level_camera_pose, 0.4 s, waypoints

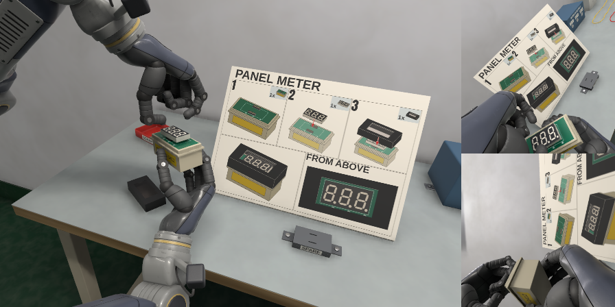R -74 254 415, -43 -74 52, 75 3 66, 36, tips 12 22 124, 21 72 125, 4 73 126, -13 74 122, -28 68 109. L -76 206 419, 6 99 -13, -74 -4 -67, 19, tips 17 -23 106, 17 -71 107, 6 -43 74, -10 -40 66, -22 -39 59. Base. Camera 442, 3 52 85, 100 -6 0
R482563354457426552575503566036t500500500i500500500m500500500r500500500l500500500 L481551355506599487426496433019t500500500i500500500m500500500r500500500l500500500 B500500500

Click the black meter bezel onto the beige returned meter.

R482563354457426552575503566021t503543482i499475492m501486496r500492498 L481548355506599487426496433020m500500501r500500501
